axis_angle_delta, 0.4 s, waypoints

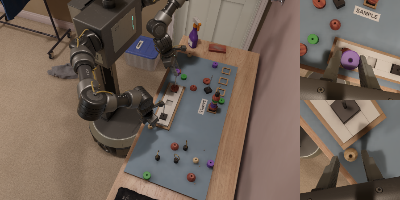R 463 -274 68, 5 20 -98, 97 -26 0, 41. L 458 11 208, 40 11 -91, 26 -97 0, 32. Camera 825 -878 1236, -31 51 -81, 86 52 0

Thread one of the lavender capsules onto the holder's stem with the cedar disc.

right position: -0.1 0.0 -2.2
left position: 0.1 0.0 -2.2; rotation: -0.36 -0.92 -0.17 0.2; gripper: 2.7
